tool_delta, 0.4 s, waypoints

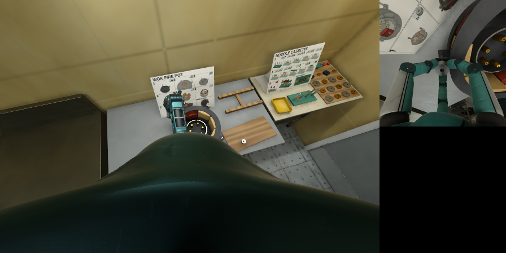R -106 778 442, 0 100 -1, 50 -1 -86, 22, tips 0 -20 151, 15 9 151, -17 10 151. Base. Camera 911, 0 91 41, 100 0 0

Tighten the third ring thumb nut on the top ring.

R499498498501501461504t500499500i501500500m499501500 B500500500
